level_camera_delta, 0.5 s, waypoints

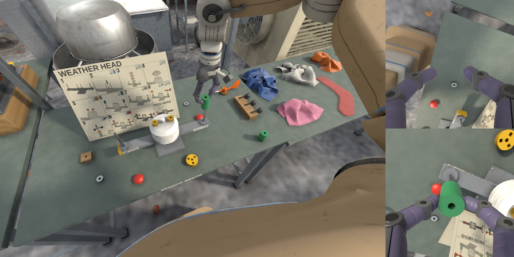R 50 395 428, 0 100 0, -75 0 -66, 26, tips 0 -19 145, 0 23 146. L -494 334 53, 0 100 0, -67 0 74, 33, tips 0 25 146, 0 -24 146. Base. Camera 599, 0 81 59, 100 0 0

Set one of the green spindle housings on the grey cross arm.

R500567500500500500485t500520492i500468485 L500500500500500500501 B500500500
